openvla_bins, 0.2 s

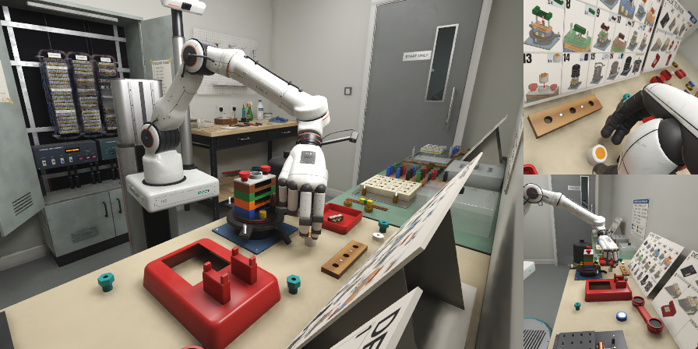R 120 123 665, -2 96 30, -22 28 -93, 41, tips 21 35 177, 33 98 178, 9 98 178, -14 57 94, -30 56 85. Base. Camera 361, 1 -96 -29

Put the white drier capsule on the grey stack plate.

129 133 130 128 128 128 78 128 128 128 128 128 128 128 128 128 128 128 128 128 128 128 128 128 128
